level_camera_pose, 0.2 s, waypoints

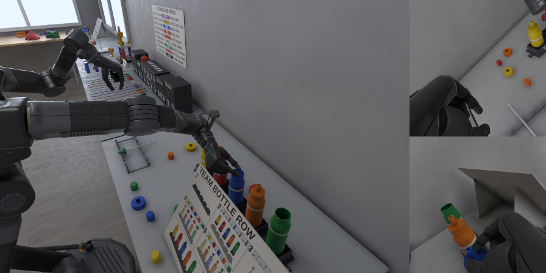R 101 546 606, 81 51 -29, -32 -3 -95, 5, tips 16 32 125, 17 59 126, 6 45 62, -10 43 56, -22 42 51. L -391 381 965, 0 100 0, -95 0 -32, 8, tips 15 -30 125, 15 -63 126, 6 -43 75, -10 -40 66, -22 -39 59. Base. Camera 732, -1 56 83, 100 1 0
R525637401581551471468497405005t500500500i500500500m500500500r500500500l500500500 L402595491500600500405500468008t500500500i500500500m500500500r500500500l500500500 B500500500

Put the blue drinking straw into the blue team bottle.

R525636401581551471468497405008t500497500i500502500r500499500l501499500 Li501500500m500500499
